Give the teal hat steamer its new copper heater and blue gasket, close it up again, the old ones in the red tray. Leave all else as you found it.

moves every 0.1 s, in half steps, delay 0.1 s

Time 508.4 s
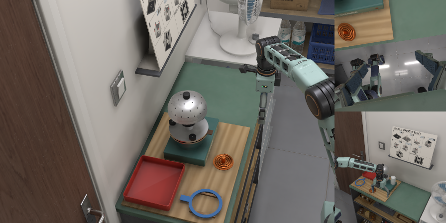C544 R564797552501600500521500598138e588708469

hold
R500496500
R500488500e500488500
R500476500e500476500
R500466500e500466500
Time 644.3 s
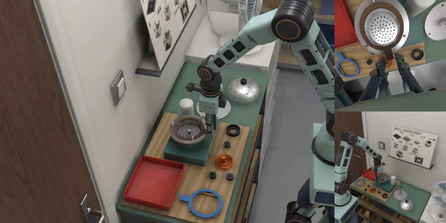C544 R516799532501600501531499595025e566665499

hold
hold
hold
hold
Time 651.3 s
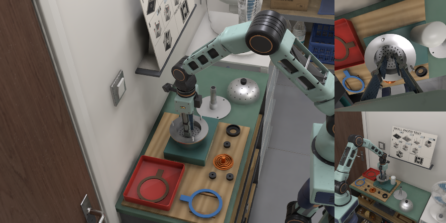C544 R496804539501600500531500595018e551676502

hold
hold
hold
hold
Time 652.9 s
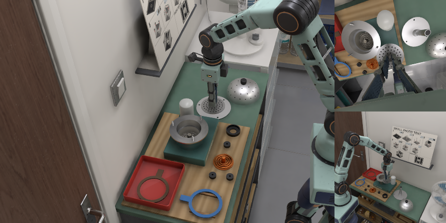C544 R521787557500600499531500595013e569664505

R569554551
R569558548
R564562544
R561566545
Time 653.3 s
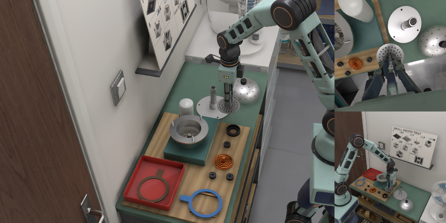C544 R535797567501600499532501595013e570667514

R555572540
R549576535
R535576524
R517566513
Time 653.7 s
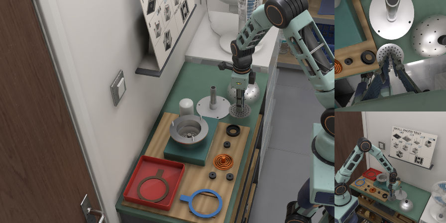C544 R548816576501600499532501595013e568674526

R506550505
R502534501
R500516500
R500504500500500500517
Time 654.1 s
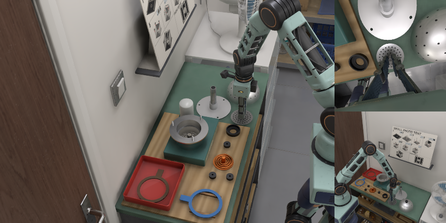C544 R549826577501600499531500595013e565680534

hold
hold
hold
hold
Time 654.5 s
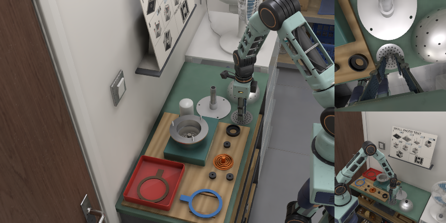C544 R549826577501600499531500595030e565681534

hold
R500476500
R498448499
R486426489
R471416478
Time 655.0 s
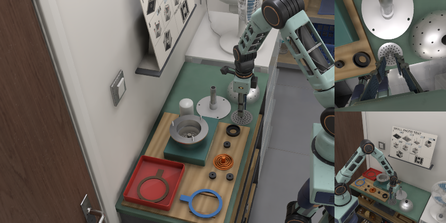C544 R549818577501600499531500595030e567677531

R456418469
R443428459
R433440453e492478441
R426448448
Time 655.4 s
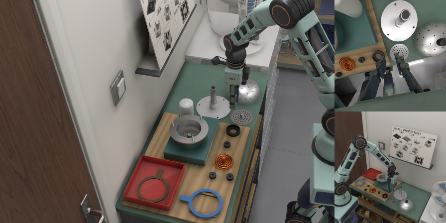C544 R539801570501600500532500595030e570669518

R423454446
R423462446500500500500
R423468443
R420472441
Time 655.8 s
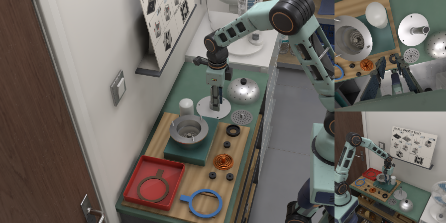C544 R521792558501600500532499595030e567666508

R418478442
R418486442
R426498448
R437508454
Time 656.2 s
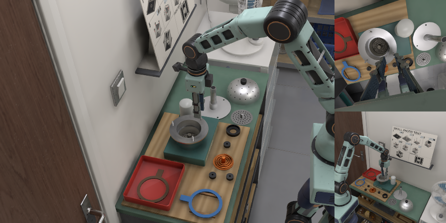C544 R506787547501600500532499595030e562667502

R458516470
R477520485
R491514495
hold
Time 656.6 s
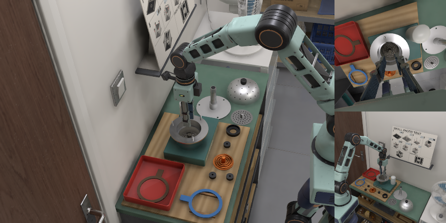C544 R496791539501600500532499595030e556671500

hold
hold
R500524500
R500548500
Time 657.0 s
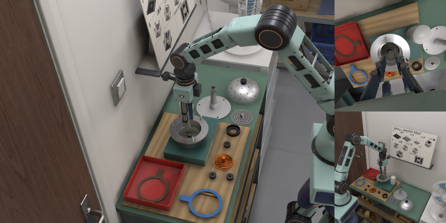C544 R495791539501600500532500595030e556671500

R500562500
R500562500
R501556498
R501544498
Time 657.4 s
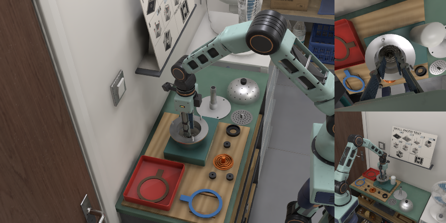C544 R496805539501600500532500595030e551676502

R500532500
R500522500
R499510502
hold
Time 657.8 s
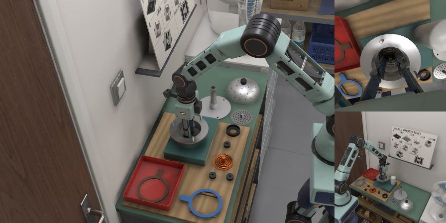C544 R496811539501600500531500595030e548680503

hold
R500500500500500500470
hold
hold
hold
